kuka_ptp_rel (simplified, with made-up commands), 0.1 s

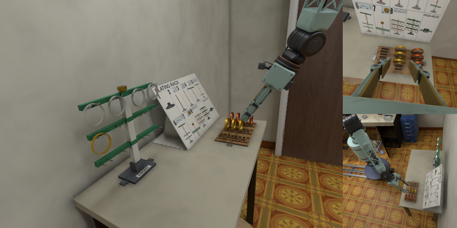R joints 43 54 105 -81 -22 42, 762 -525 101, 53 0 -85, 0 -100 0, 70. Torso joints 157. Camera 622 303 404, 53 -78 -33, -84 -53 -10

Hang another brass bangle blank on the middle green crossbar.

PTP_REL {A1 -0.07, A2 0.68, A3 -0.25, A4 1.12, A5 -0.05, A6 -1.13}
